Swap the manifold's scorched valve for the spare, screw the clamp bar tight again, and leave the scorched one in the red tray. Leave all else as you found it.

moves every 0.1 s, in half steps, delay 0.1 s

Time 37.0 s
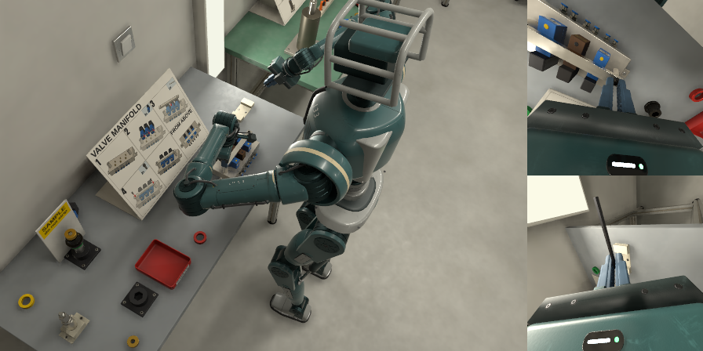C557 R525826567447582523575558467004e617756585 L491834479500600500503500400009e474769406

L502500502500382500500
L502500502500382500500
L502500504500382500500
L502500504500382500500
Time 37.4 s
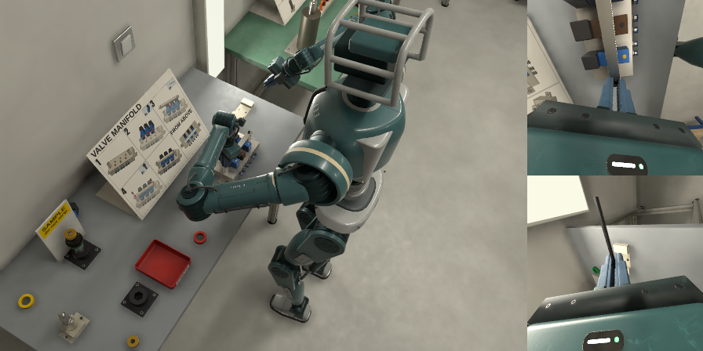C557 R525826567447582523575558467004e617756585 L491834479501600500573499431009e475772406

L502500504500382500500
L500500504502382500500
L500500504502382502500
L500500504500382502500
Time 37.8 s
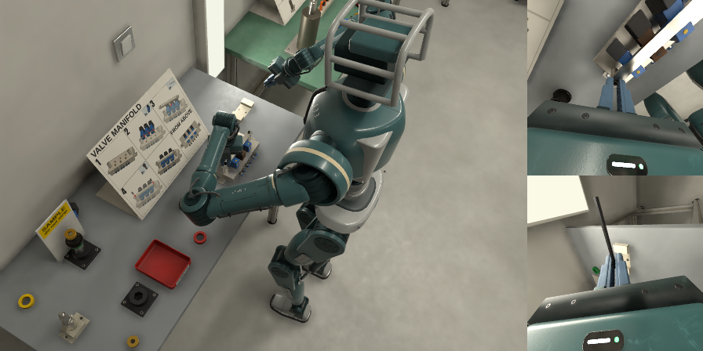C557 R525826567447582523575558467004e617756585 L491834479501600500597499525008e478779405

L500500504500382500500
L500500502500382500500
L500502502500382500500
L500502502500382500500
